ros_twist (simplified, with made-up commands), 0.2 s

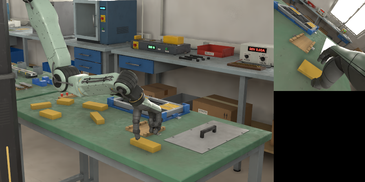R 343 -460 64, 0 0 -100, 98 21 0, 69, tips 19 12 149, 31 100 150, 8 100 150, -13 48 80. Base. Camera -472 -1691 624, 51 82 -26, 85 -53 0

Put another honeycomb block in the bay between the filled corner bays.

twist: {linear: {x: 0.000, y: 0.002, z: -0.029}, angular: {x: 0.00, y: 0.00, z: 0.00}}
gripper: {position: 0.069}
thumb: {thumb_x: 0.000, thumb_y: 0.000, thumb_z: 0.000}
index: {index_x: 0.000, index_y: 0.000, index_z: 0.000}
middle: {middle_x: 0.000, middle_y: 0.000, middle_z: 0.000}
ring: {ring_x: 0.000, ring_y: 0.000, ring_z: 0.000}
cmd_vel: {linear: {x: 0.000, y: 0.000}, angular: {z: 0.00}}
